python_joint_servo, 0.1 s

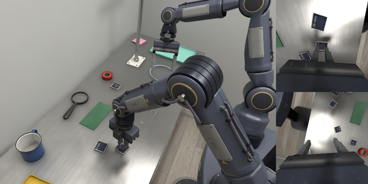R joints -1 25 -11 86 4 75 62, 467 -244 205, -11 34 -93, 95 31 0, 80. L joints -25 48 -17 97 -11 42 98, 483 104 41, 0 0 -100, -97 24 0, 19. Torso joints 499. Camera 275 555 780, 26 -69 -68, -91 -42 8
right.servo_j([-0.016, 0.439, -0.200, 1.506, 0.071, 1.315, 1.083])
right.gripper.move(0.080)
left.servo_j([-0.433, 0.840, -0.292, 1.685, -0.189, 0.727, 1.703])
left.gripper.move(0.019)
torso.move(0.499)

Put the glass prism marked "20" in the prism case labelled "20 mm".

left.servo_j([-0.431, 0.842, -0.291, 1.683, -0.189, 0.726, 1.701])
left.gripper.move(0.017)
